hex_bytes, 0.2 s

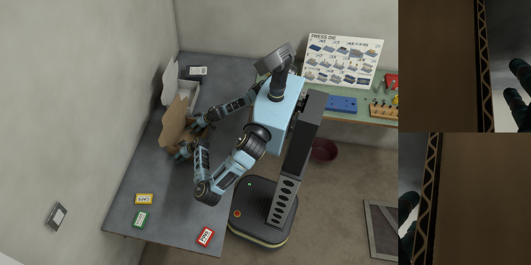R -120 1428 1159, -63 72 30, -43 0 -90, 92, tips 19 -54 131, 19 54 132, -19 54 131, -19 -54 131. L -206 1430 956, -62 73 29, -42 0 -91, 92, tips 19 54 131, 19 -54 132, -19 -55 131, -19 54 131. Base. Camera 1462, -5 79 61, 100 6 0

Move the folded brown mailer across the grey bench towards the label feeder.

7F77F87F48037EC7FC27B8008008008008008008008008008008008007F68007EF800800800273800800800800800800800800800800800800800800800
